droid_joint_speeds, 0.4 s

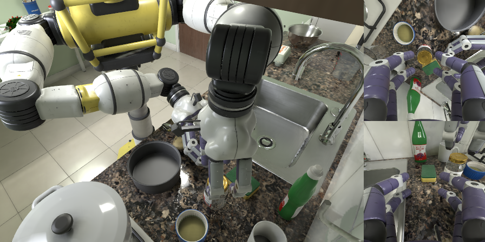R joints 88 6 -101 107 -164 80 7, 770 190 964, 88 29 -37, 31 -95 0, 91, tips 29 -59 234, 29 58 235, -29 58 235, -29 -59 234. L joints 99 5 -79 45 -92 105 -156, 896 102 1067, 0 0 -100, -96 28 0, 61, tips 29 44 234, 29 -43 234, -29 -43 234, -29 43 234. Torso joints 580. Camera 1160 -87 1569, -67 23 -70, 36 93 -3

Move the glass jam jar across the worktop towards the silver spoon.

[0.00, 0.00, 0.00, 0.00, 0.00, 0.00, 0.00, 0.55, 0.000, 0.000, 0.000, 0.000, 0.000, 0.000, 0.000, 0.000, 0.000, 0.000, 0.000, 0.000, -0.06, 0.03, -0.02, 0.07, -0.02, -0.05, 0.03, 0.74, 0.000, -0.008, -0.003, 0.000, 0.012, -0.003, 0.000, 0.012, -0.003, 0.000, -0.010, -0.001, 0.000]
